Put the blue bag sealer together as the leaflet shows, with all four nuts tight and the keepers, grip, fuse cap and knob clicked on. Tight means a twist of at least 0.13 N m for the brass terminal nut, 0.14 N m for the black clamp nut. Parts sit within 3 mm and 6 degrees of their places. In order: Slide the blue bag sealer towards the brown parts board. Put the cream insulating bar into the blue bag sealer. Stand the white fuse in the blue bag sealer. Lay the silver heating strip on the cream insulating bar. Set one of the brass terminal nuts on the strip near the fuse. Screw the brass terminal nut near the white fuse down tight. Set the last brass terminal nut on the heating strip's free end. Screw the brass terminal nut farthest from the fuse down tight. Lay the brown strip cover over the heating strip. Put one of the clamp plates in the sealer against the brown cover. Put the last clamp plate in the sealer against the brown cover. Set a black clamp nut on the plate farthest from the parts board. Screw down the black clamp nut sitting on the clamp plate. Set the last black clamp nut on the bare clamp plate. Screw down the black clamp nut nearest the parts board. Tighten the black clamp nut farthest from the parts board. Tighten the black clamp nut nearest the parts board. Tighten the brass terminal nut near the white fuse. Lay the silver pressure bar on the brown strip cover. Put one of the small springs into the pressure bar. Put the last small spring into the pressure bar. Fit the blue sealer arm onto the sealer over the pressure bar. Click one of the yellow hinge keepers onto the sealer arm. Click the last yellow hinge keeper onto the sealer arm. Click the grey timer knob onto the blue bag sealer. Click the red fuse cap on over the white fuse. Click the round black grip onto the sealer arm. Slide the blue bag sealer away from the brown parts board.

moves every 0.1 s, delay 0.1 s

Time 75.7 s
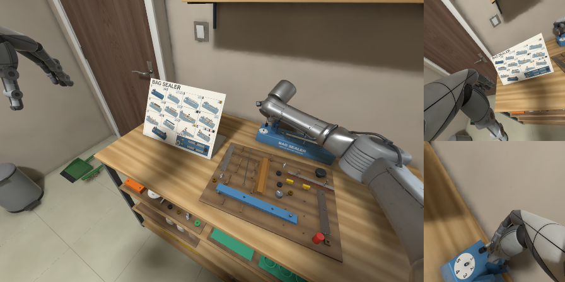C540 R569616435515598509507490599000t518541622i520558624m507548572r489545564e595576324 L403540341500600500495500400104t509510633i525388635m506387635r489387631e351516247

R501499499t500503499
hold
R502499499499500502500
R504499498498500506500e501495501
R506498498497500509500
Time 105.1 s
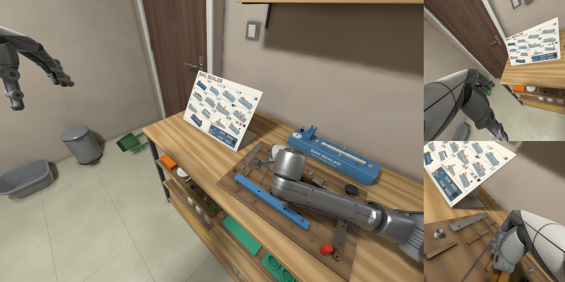C540 R559632371506598521529478593000t523548588i518553635m507547580r489543572e622604289 L403540342500600500495500400104t509510633i525388635m506387635r489387631e351517248

R500509498e500500500
R500509498499500500500
R501508499
hold
hold
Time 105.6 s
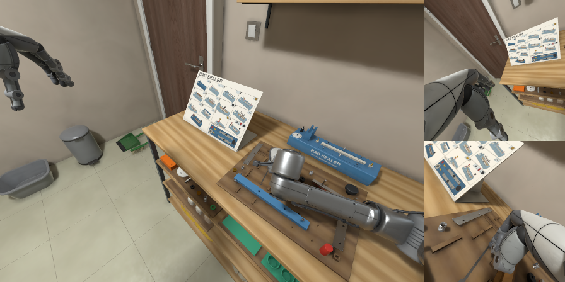C540 R559637370505599516529483594000t522548587i519551634m507547580r489543572e622604288 L403540342500600500495500400104t509510633i525388635m506387635r489387631e351517248

hold
R498501496
R495501493
R493501492i500501500
R492501491
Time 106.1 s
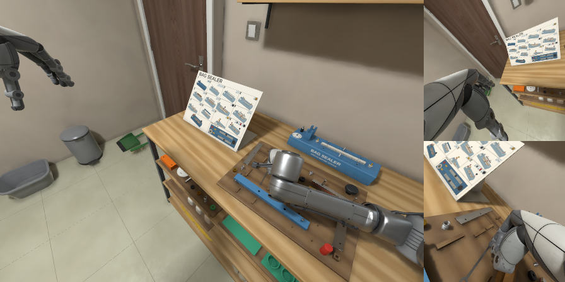C540 R557637369505599516529483594000t522548587i519551634m507547580r489543572e622605288 L403540342500600500495500400104t509510633i525388635m506387635r489387631e351517248

R492500491i500502501
R492500491
R492500491i499503501
R492500490
R492500491
